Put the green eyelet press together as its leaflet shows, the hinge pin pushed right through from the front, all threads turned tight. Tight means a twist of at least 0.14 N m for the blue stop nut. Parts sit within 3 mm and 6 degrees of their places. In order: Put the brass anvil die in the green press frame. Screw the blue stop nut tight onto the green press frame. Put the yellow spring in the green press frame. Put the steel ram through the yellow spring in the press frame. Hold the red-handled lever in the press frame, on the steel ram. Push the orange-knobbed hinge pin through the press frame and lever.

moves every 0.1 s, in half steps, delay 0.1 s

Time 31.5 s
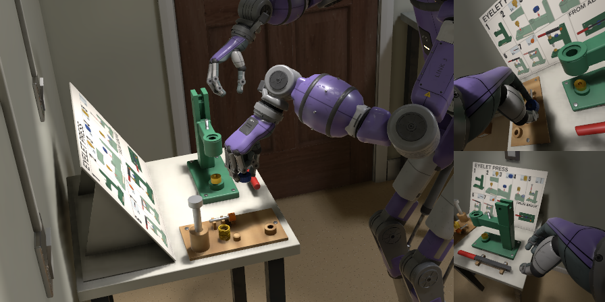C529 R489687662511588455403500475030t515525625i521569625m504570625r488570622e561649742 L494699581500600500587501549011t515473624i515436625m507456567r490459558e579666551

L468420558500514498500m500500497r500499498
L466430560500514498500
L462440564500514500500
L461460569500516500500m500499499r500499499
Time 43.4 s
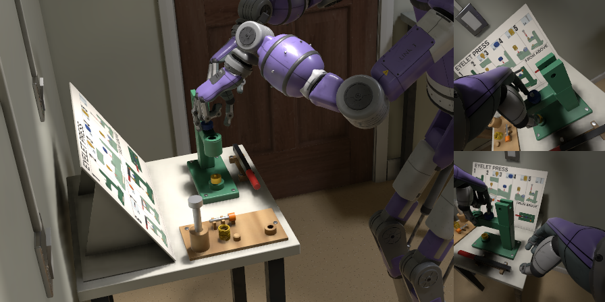C529 R489687662511588455403500475030t515525625i521569625m504570625r488570622e561649742 L479686614500600500597500525029t515481624i514417626m507456574r490460566e558658571

L493500520
L498498522i501506499
L504500524i501507499
L508500523i502509499
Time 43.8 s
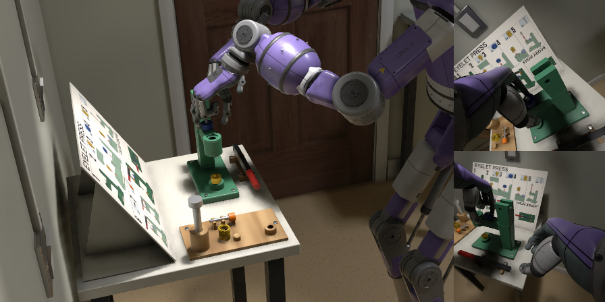C529 R489687661512588455403500475030t515525625i521569625m504570625r488570622e561649742 L478686617500600500597500525028t515481624i514420626m507456574r490460566e556657574

L513500521i502511499
L515500517i502513499
L517500511i501514499
L518500503i500512498
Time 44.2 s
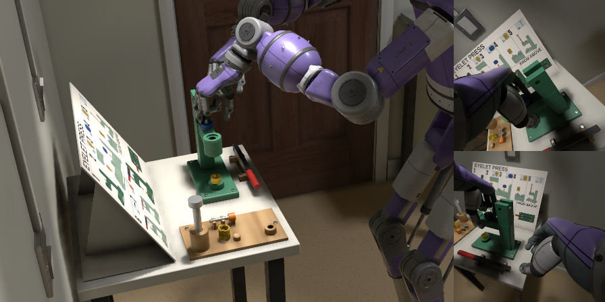C529 R489687662512588455403500475030t515525625i521569625m504570625r488570622e561649742 L479686621500600500597500525027t515481624i516421626m507456574r490460566e556658576

L516502497i499508499
L513502493i499503499
L511502489i499499500
L507500484i499497500
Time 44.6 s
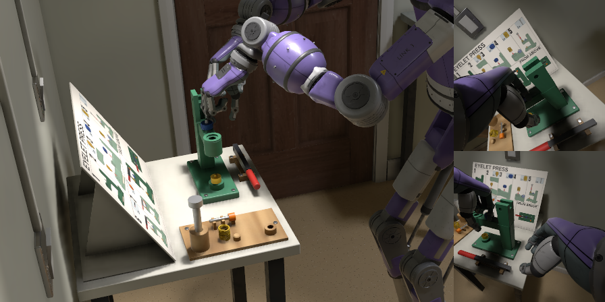C529 R489687662511588455403500475030t515525625i521569625m504570625r488570622e561649742 L483686621500600500597500525020t515480625i516434624m507456574r490460566e558659575

L505500480i499495501e503498480
L502500478i499492502e503496480
L496502476i498490502
L490502475i498488502
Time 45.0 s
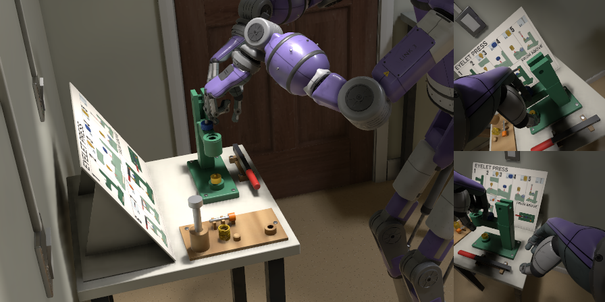C529 R489687662511588454403500475030t515525625i521569625m504570625r488570622e561649742 L484686618500600500597500524019t515480625i516436624m507456574r490460566e559660572

L488502477i497485502
L483504481i498482502
L481504487i498480502
L480502497i499481501
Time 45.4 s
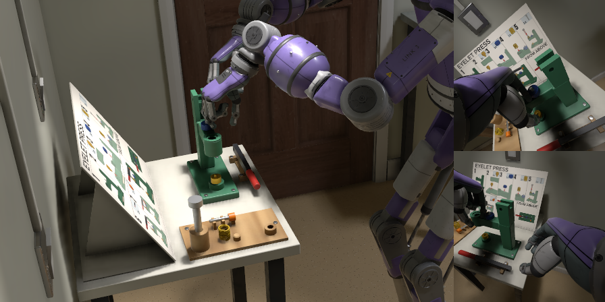C529 R489687662511588455403500475030t515525625i521569625m504570625r488570622e561649742 L483686614500600500597500525020t515480625i515434624m507456574r490460566e559659570

L484500503i500489500
L487500507i501501500
L491500511i501508500
L493500512i501510500
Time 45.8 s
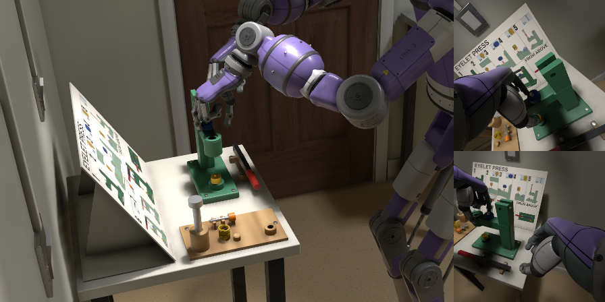C529 R489687662511588455403500475030t515525625i521569625m504570625r488570622e561649742 L479686614500600500597500525029t515481624i514417626m507456574r490460566e558658571

L496500506
Li501507500
Li501507499
hold
L501500508i501507499
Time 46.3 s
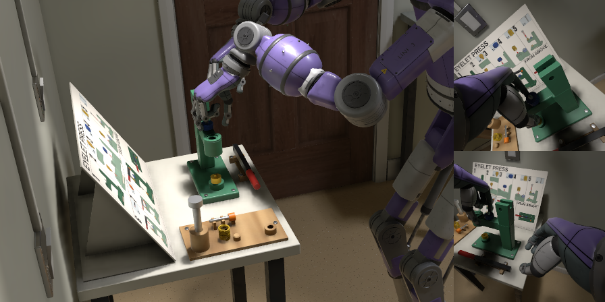C529 R489687662511588455403500475030t515525625i521569625m504570625r488570622e561649742 L478686615500600500597500525026t515481624i514422626m507456574r490460566e557658572

L501498516i502508499
L500498522
L504498526i503510499
L508500527
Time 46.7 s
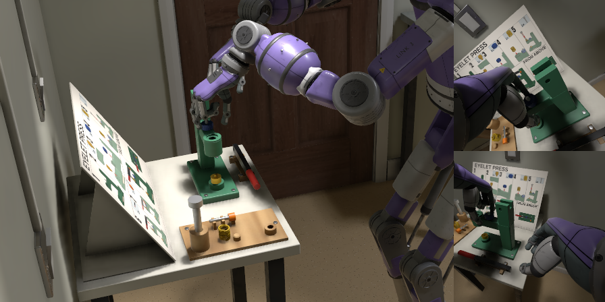C529 R489687661512588455403500475030t515525625i521569625m504570625r488570622e561649742 L478686617500600500597500526027t515481624i514421625m507456574r490460566e556657574

L513500521i502513499
L517500515i501514498
L517500509i500513498
L518500503
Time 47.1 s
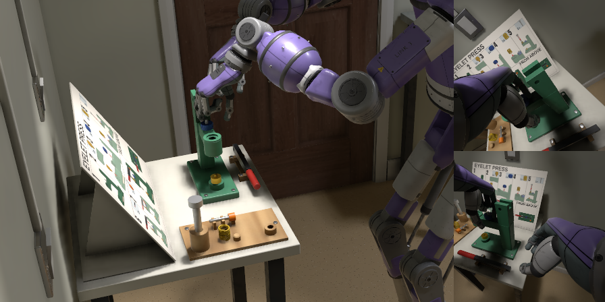C529 R489687662511588454403500475030t515525625i521569625m504570625r488570622e561649742 L480686621500600500597500525023t515481624i517429625m507456574r490460566e556658576

L516500497
L512502495i499496501
L509500491i499492502
L507500486i499492501
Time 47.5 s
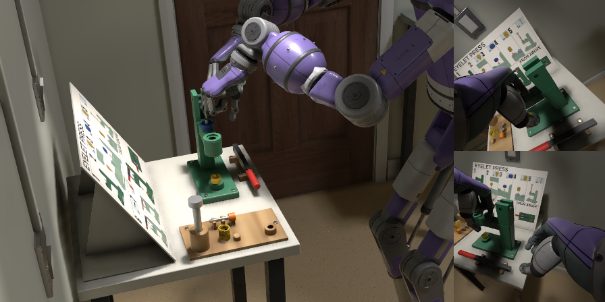C529 R489687662511588455403500475030t515525625i521569625m504570625r488570622e561649742 L483686621500600500597500525021t515480625i516433624m507456574r490460566e558659575

L506500478i498492501
L500500474i498492501
L494502472i497490501
L490502473i497487501
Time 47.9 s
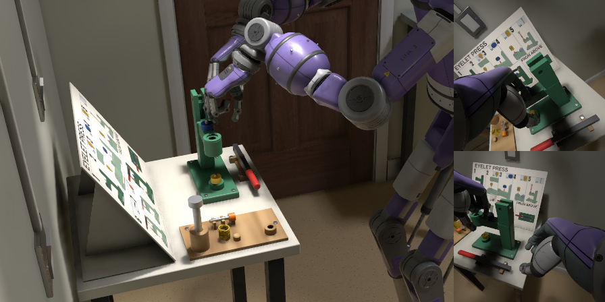C529 R489687662511588454403500475030t515525625i521569625m504570625r488570622e561649742 L484686619500600500597500524020t515480624i517434624m507456574r490460566e559660573

L488504475i497483501
L483504481i497481502
L481504487i497479502
L480502497i498482501
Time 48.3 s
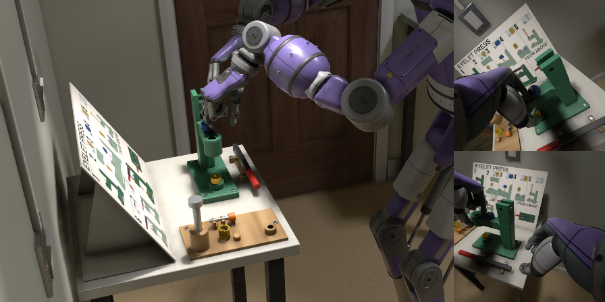C529 R489687661511588455403500475030t515525625i521569625m504570625r488570622e561649742 L483686614500600500597500525022t515480625i515431624m507456574r490460566e559660570

L484500503i500492500e490488501
L490500503i502506500
L496500502i502510500
Li502510500
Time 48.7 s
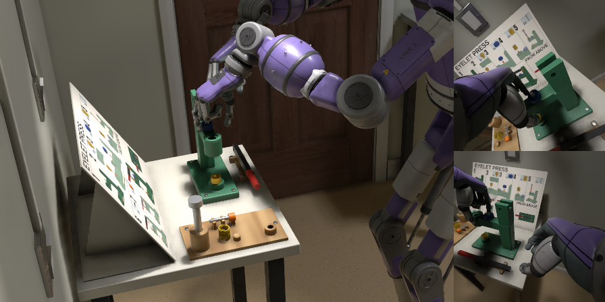C529 R489687662511588455403500475030t515525625i521569625m504570625r488570622e561649742 L479686614500600500597500525029t515481624i514418626m507456574r490460566e558658571

hold
Li501504500
L500500504500496500500i500504499
L495500510500490500500i500505499
L495500518500486500500
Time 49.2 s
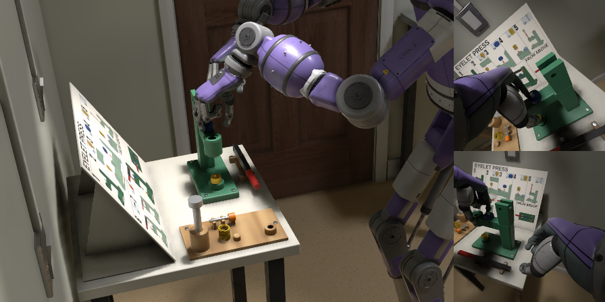C529 R489687662511588455403500475030t515525625i521569625m504570625r488570622e561649742 L479686614500600500596500526026t515481624i515423626m507456574r490460566e557658571

L494498524500484500500i501505500
L496498528500484500500
L500498528500484500500i502508500
L502500528500484500500i503510499
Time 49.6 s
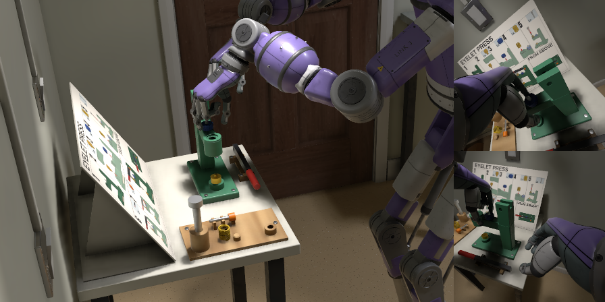C529 R489687661512588455403500475030t515525625i521569625m504570625r488570622e561649742 L478686617500600500593500537027t515480624i513421626m507456574r490460566e555657577

L506500526500486500500i503512499e490492523
L506500524500486500500i502514498e489488519
L501500520500484500500i501513498e487486521
L509500519500482500500e489488517
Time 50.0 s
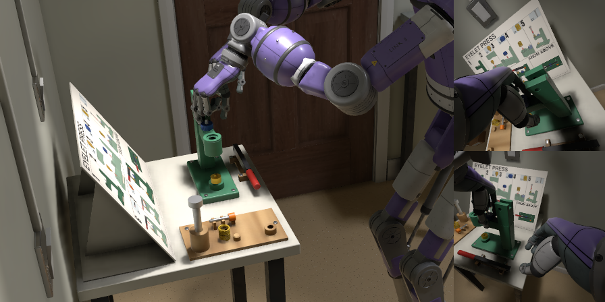C529 R489687662512588455403500475030t515525625i521569625m504570625r488570622e561649742 L478686622500600500589500546026t515480624i516423626m507456574r490460566e553655583

L527500516500482500500i499499500e496494504
L540500503500482500500i498494501e503502488
L540500477500484500500i498493501
L525500458500484500500i499495501
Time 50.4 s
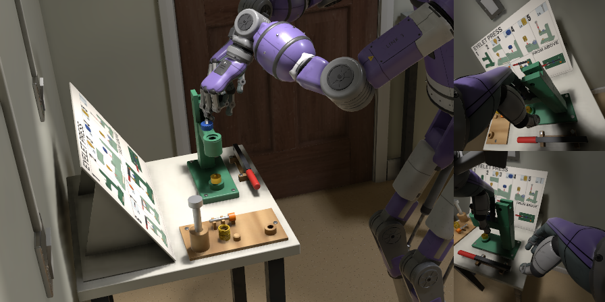C529 R489687662511588454403500475030t515525625i521569625m504570625r488570622e561649742 L482686625500600500581500558022t515480625i516431625m507456574r490460566e552654584

L499500450500484498500
L473500454500482498500
L452500471500484500500e479472511
L448500492500484500500e470460522
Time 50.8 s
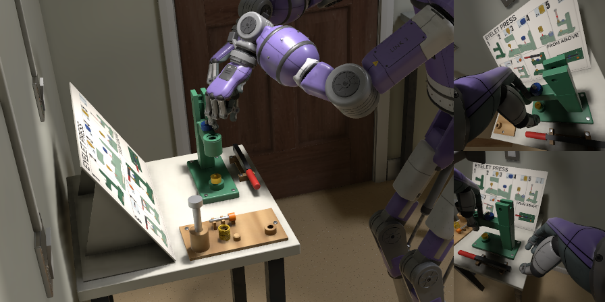C529 R489687662511588455403500475030t515525625i521569625m504570625r488570622e561649742 L484686617500600500575500567024t515480624i515426625m507456574r490460566e553655579

L459498507500484500500e470456528
L475500510498488500500e478468525
L490498505498494502500
L498500502
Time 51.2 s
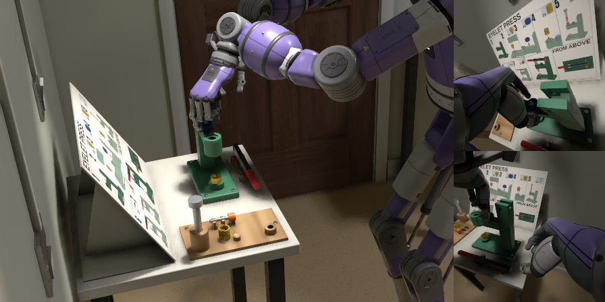C529 R489687662511588455403500475030t515525625i521569625m504570625r488570622e561649742 L475686615501600500566500576025t515480624i515426626m507456574r490460566e547647585

hold
hold
L500502500t500494500i500506500
Le496494494
L500502500t500494500i500506500
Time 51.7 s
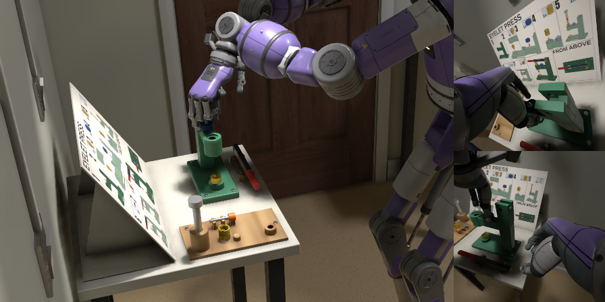C529 R489687662511588455403500475030t515525625i521569625m504570625r488570622e561649742 L474686616500600500565500576023t515480625i515427626m507456574r490460566e547647585

Lt500495500i500506500
Lt500496500i500506500
L500500500502502500500t500496500i500506500
L500500500500516500500t500499499i500503499e500496478
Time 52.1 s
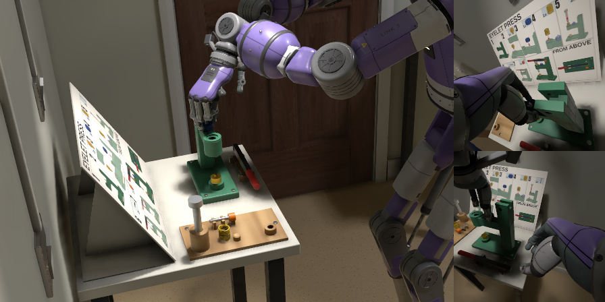C529 R489687662511588455403500475030t515525625i521569625m504570625r488570622e561649742 L474686616500600500565500576013t515473625i515434626m507456574r490460566e547646584

L500500500500530500500t501492498i502510497m500500499r500500499
L500500500500536500500t501484495i503517494m500500497r500500497
L500500500500538498500t501479493i504521492
L500500502500538498500i503520493m500500497r500500497
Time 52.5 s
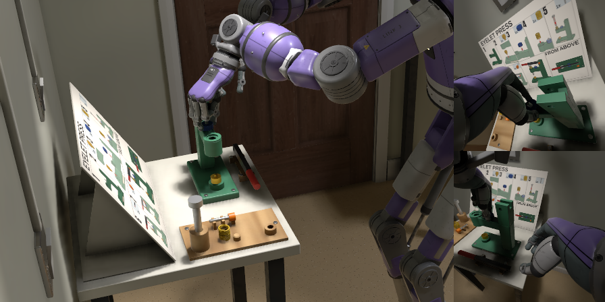C529 R489687662511588455403500475030t515525625i521569625m504570625r488570622e561649742 L474686615500600500577500563011t516472624i515436625m507456573r490460565e548646578

L500500502502538500500m500500497r500500497
L500500502502538500500m500500497
L500500502502540500500t499481494i504521493m500500497r500500497e509494463
L500500502500540500500
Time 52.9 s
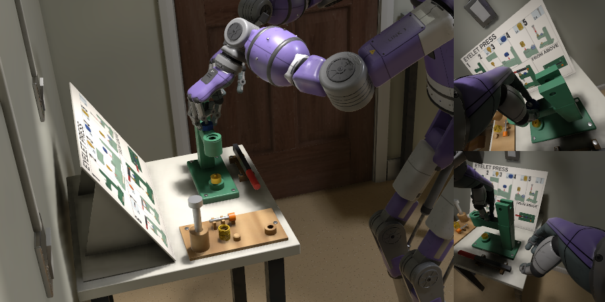C529 R489687662511588455403500475030t515525625i521569625m504570625r488570622e561649742 L474686615500600500592500539010t518471624i515436625m507456569r490460561e550647571

L500500502500536500500t497481494m500500497r500499497
L500500502502528500500
L500500504502520500500t495481494m500500497r500499498
L500500504500516500500
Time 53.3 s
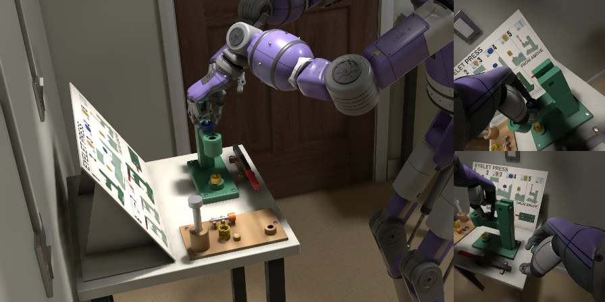C529 R489687662511588455403500475030t515525625i521569625m504570625r488570622e561649742 L474686615500600500599500516010t520471624i515435625m507456566r490459558e551646565

L500500504500514500500t494481494m500499498r500499499
L500500502500498500500
hold
Lt493481494r500499499
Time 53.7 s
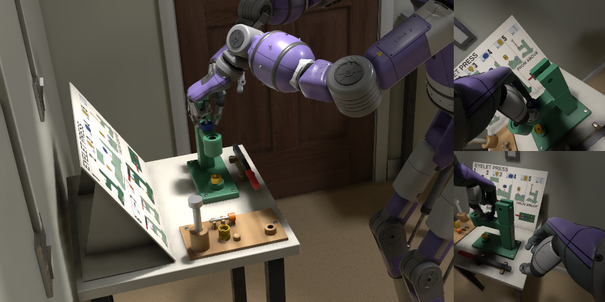C529 R489687661511588455403500475030t515525625i521569625m504570625r488570622e561649742 L474686615500600499600500509010t520471624i515435625m507455563r490458556e552646564

hold
hold
L500500500500516500500
L500500500500532500500
L500500500500538500500
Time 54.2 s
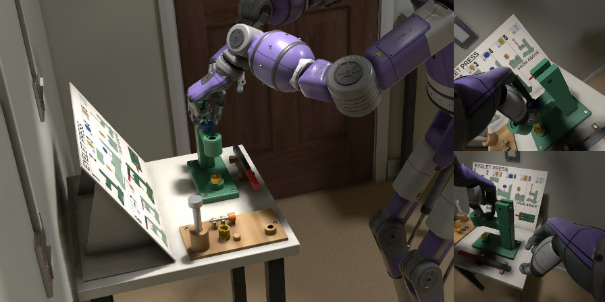C529 R489687662511588455403500475030t515525625i521569625m504570625r488570622e561649742 L474686615500600499600500507011t519471624i515435626m507455563r490457556e552646563

L500500502500538500500t491481494i504522492
L500500502500538498500
L500500498500536498500
L499500492500526500500
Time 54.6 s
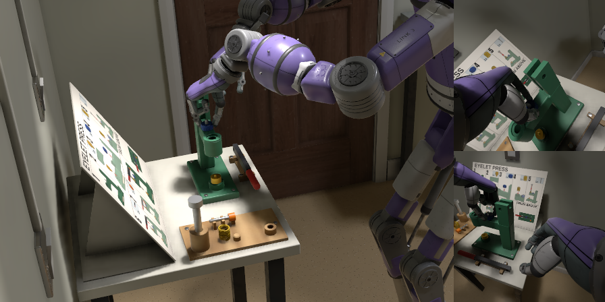C529 R489687662511588454403500476030t515525625i521569625m504570625r488570622e561649742 L474686617500600499598500479009t518470624i516436625m507455563r490457556e553644559

L497500490500518500500
L497500490500514500500
L499500490500512500500
L499500490498512500500t490482493
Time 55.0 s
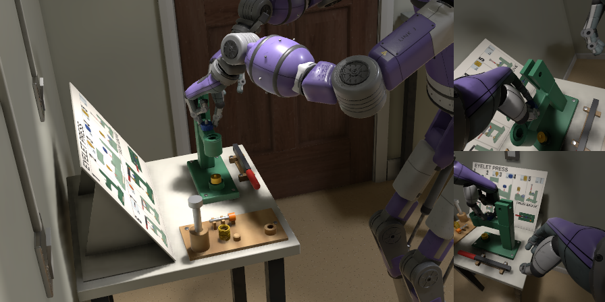C529 R489687662511588454403500475030t515525625i521569625m504570625r488570622e561649742 L474686617500600500593500464009t519470624i516436625m507455563r490457556e553643558

L497500492498514500500
L497502492498522498500e497486492
L497500488498530500500e497484490
L493500483500534500500
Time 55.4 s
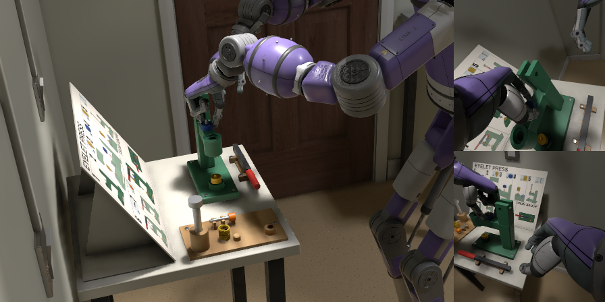C529 R489687662511588454403500475030t515525625i521569625m504570625r488570622e561649742 L475686618500600500588500453006t517469624i517440624m507455563r490457556e553642557

L493500483500536500500
L493500483498536500500i501515494
L491500485498536500500
L491500485498536500500
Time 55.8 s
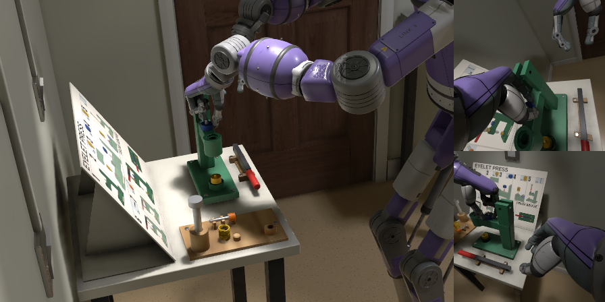C529 R489687662511588454403500475030t515525625i521569625m504570625r488570622e561649742 L475686617500600500573500431005t519468624i517440624m507455563r490457556e552641557

L491500485498536500500
L491500485498538500500t488484494i503517494
L491500485498538500500
L491500487498536500500
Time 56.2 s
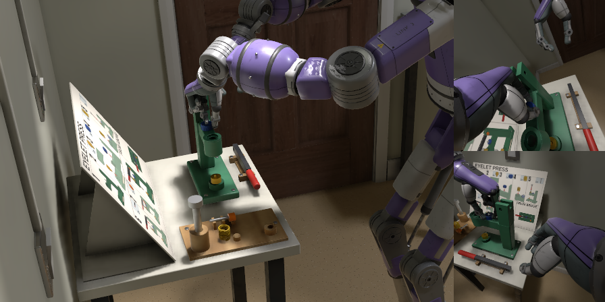C529 R489687662511588454403500475030t515525625i521569625m504570625r488570622e561649742 L475686617500600500552500414005t521468623i516439624m507455563r490457556e550639560

L491500487498536500500
L487500487498536502500t496485495i502515494
L487500487500536502500
L487500487498538500500
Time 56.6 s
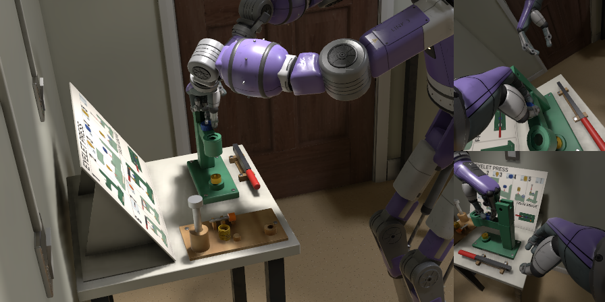C529 R489687662511588454403500475030t515525625i521569625m504570625r488570622e561649742 L476686617501600500530500405002t522465623i517442624m507455563r490457556e547637566

L489498489498534500500
L489498489498520500500
hold
hold
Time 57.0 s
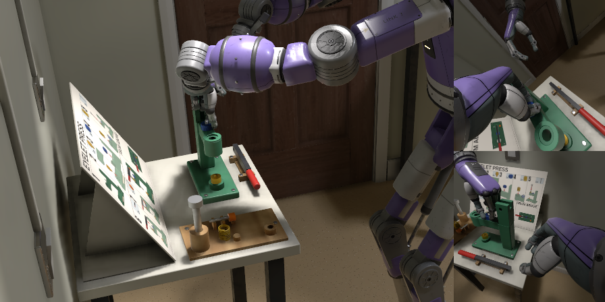C529 R489687662511588455403500475030t515525625i521569625m504570625r488570622e561649742 L476686617500600500505500400000t527462622i517441624m507455563r490457556e543633575

L491498491498500502500
hold
hold
L494498496t494491496i502515494
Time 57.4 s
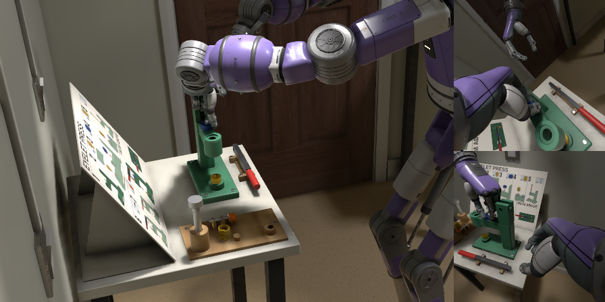C529 R489687662511588454403500475030t515525625i521569625m504570625r488570622e561649742 L475686617500600500503500400000t527462622i516441624m507455563r490457556e543633575

L498498500500500500500t493498499i501508497m499500502r500501502
L500498500t491510501i499494500m500503504r500501505
Lt490518502i499485501m499501509r500502509
Lt489518502i498482502r500502508
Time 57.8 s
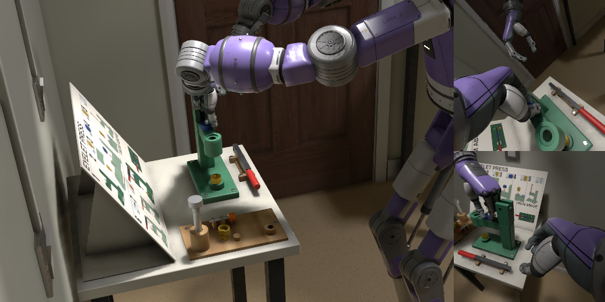C529 R489687662511588455403500475030t515525625i521569625m504570625r488570622e561649742 L476686617500600500502500400001t527465622i516442624m506456565r490458557e543633574

Lt488516501i499487501m500499506r500501505
L498496502t494506500i499490500r500500503
L500490500t498502500i499491500m500500502r500500501
L502476496
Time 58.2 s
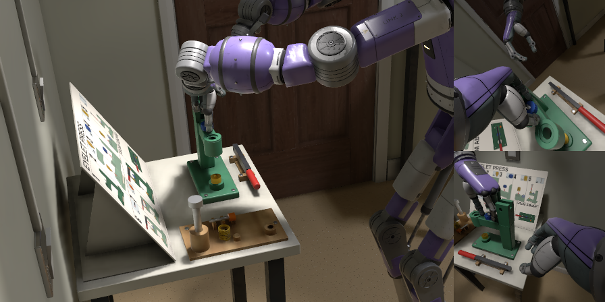C529 R489687661511588455403500475030t515525625i521569625m504570625r488570622e561649742 L475686616499600500502500400022t515480624i516429625m506456573r490460565e543633574

L507464488498498500500i499491500
L518458473496490502500e519496435
L531462454496482506500t501499500i500499500e535504406
L546476437495476508500i500504500e556514388
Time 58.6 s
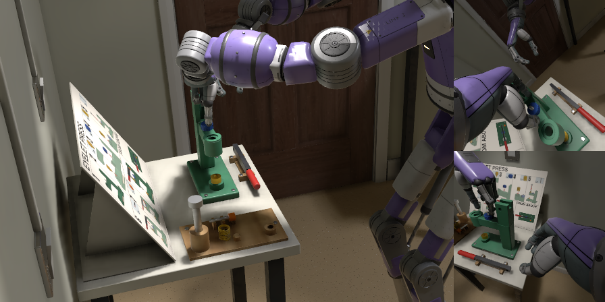C529 R489687662512588454403500475030t515525625i521569625m504570625r488570622e561649742 L477679613498600499505499400029t514482624i515420625m506456574r490460566e545632566

L555488428495470512500i500505500
L559498426495470514500i500504500
L555498428495470514500
L539512425495468512500
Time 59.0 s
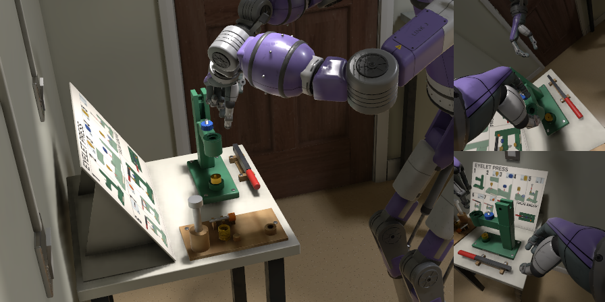C529 R489687662512588454403500475030t515525625i521569625m504570625r488570622e561649742 L486676601491599495522497403026t515481624i515423625m506456574r490460566e559636543

L521526423495470512500i500501500
L500542420495472512500
L483554421495474512500
L475560420495474512500
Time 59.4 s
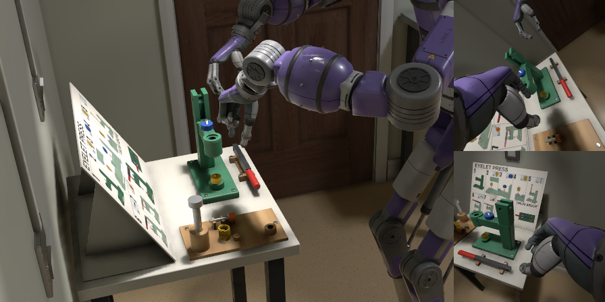C529 R489687662511588454403500475030t515525625i521569625m504570625r488570622e561649742 L492681582483598488546497411026t515481624i515425625m506456574r490460566e574638530

L473562420493472512500
L475560426493474512500
L477562430495476512500
L482562447497484508500e510516505
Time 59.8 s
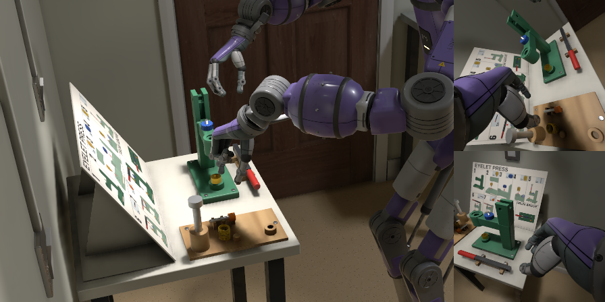C529 R489687662511588455403500475030t515525625i521569625m504570625r488570622e561649742 L487694565478595480563498422026t515481624i515425625m506456574r490460566e580642529

L486562465498490506500e501516510
L491560481
L495556492
L496542498
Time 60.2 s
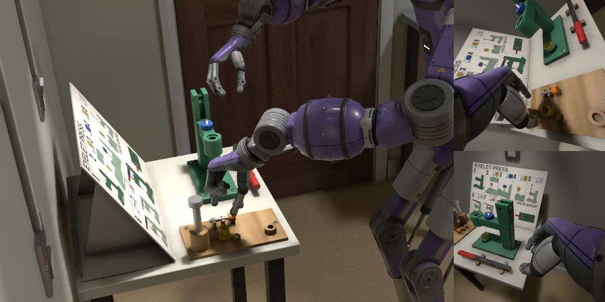C529 R489687662511588455403500475030t515525625i521569625m504570625r488570622e561649742 L483707556476594477570500428026t515481624i515425625m506456574r490460566e580646531

L496524498
L498512500
hold
hold
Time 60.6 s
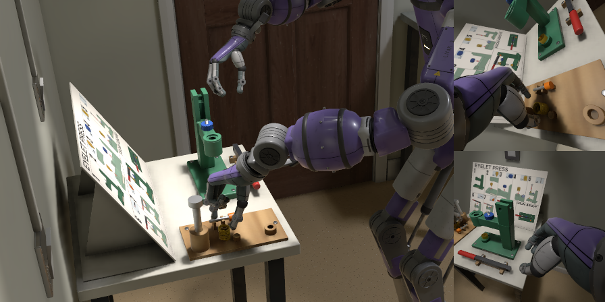C529 R489687662511588455403500475030t515525625i521569625m504570625r488570622e561649742 L483713555476594476570500428026t515481624i515425625m506456574r490460566e579649533

hold
L500506500t500496500i500505500
L500512500
L500520500t500496500i500505500
L498522500t500496500i500505500
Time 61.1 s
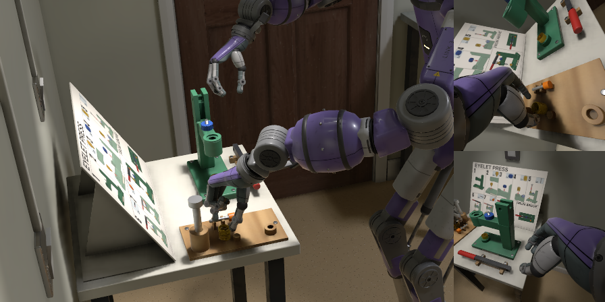C529 R489687662511588455403500475030t515525625i521569625m504570625r488570622e561649742 L483715555476594476570500428022t515479624i515428625m506456574r490460566e579649534

L500518500i500505500
L500510500t500496500i500505500
Lt500496500i500505500
L500502500t500496500i500505500
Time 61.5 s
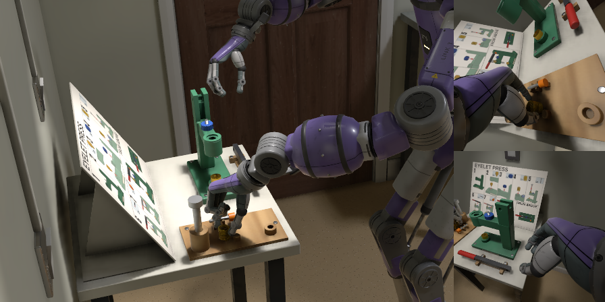C529 R489687662511588455403500475030t515525625i521569625m504570625r488570622e561649742 L483718555475594476569500428015t515475624i515433625m506456574r490460566e579651535

Lt499496500i500505500
Lt500498499i500503499
Lt500494499i501507498m500500498r500500498
L500500500t501491498i501508497m500500497r500500497
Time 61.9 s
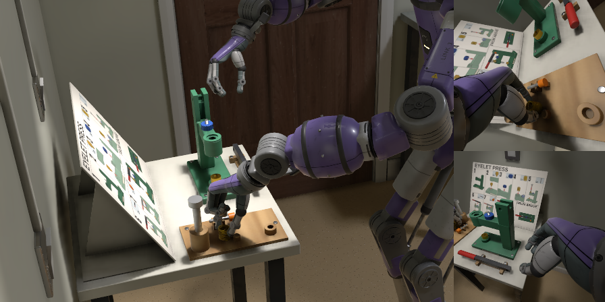C529 R489687662511588455403500475030t515525625i521569625m504570625r488570622e561649742 L483718555475594476570500428012t515473625i515436626m506456574r490460566e579651535

L500492500
L500480504498500500500t501490498i501508498m500500497r500500497
L497460516498500502500m500500497r500500497
L498444532496500504500m500500497
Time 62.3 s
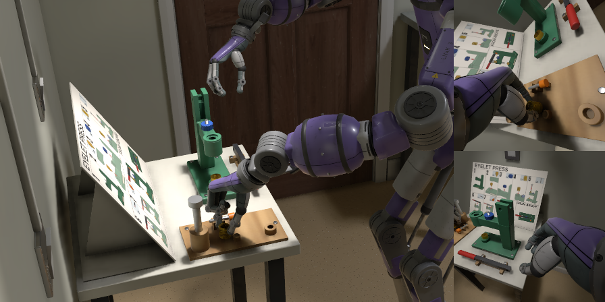C529 R489687662511588455403500475030t515525625i521569625m504570625r488570622e561649742 L483717555476594476570500428011t515472624i515437625m506456571r490460563e579650535

L496430552494500506500i501509498m500500497r500500497
L495426566493500508500
L495424574491500507500m500500497r500499497
L495424578491500509500
